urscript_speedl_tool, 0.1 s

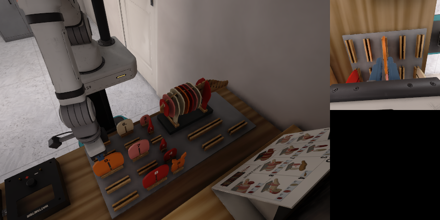R -208 577 306, 0 100 0, -55 0 84, 12. Base. Camera 1495, 2 74 67, 100 -3 0

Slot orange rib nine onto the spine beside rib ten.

speedl(in_tool([0.003, 0.001, 0.023, 0.00, 0.00, 0.00]), a=5)
rq_move(227)
set_base([0.000, 0.000, 0.00])
